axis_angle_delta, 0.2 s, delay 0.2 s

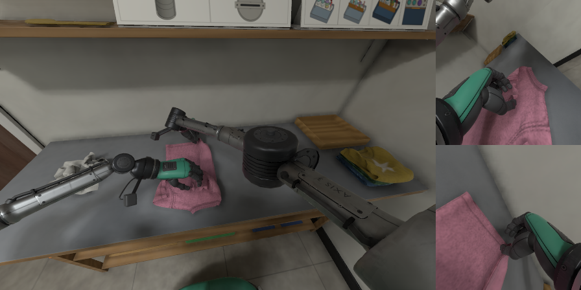R 694 12 829, 7 -41 -91, 98 19 -1, 28, tips 16 26 124, 21 68 125, 4 68 125, -12 68 122, -28 70 109. L 437 23 834, 4 -37 -93, -9 92 -37, 27, tips 15 -26 124, 21 -68 125, 4 -68 125, -12 -68 121, -28 -70 109. Base. Head -9 34. Camera 151 -13 1282, 72 -12 -68, -15 -99 2

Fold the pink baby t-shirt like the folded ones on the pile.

right position: 0.0 1.2 1.1; rotation: 0.99 -0.14 0.02 1.0; gripper: 2.8; thumb: 0.0 0.0 0.0; index: 0.0 0.0 0.0; middle: 0.0 0.0 0.0; ring: 0.0 0.0 0.0; little: 0.0 0.0 0.0
left position: 0.0 2.1 0.9; rotation: 0.30 -0.07 0.95 1.5; thumb: 0.0 0.0 0.0; index: 0.0 0.0 0.0; middle: 0.0 -0.1 0.0; ring: 0.0 0.0 0.0; little: 0.0 0.0 0.0
base: 0.0 0.0 0.0
head: -0.1 0.0
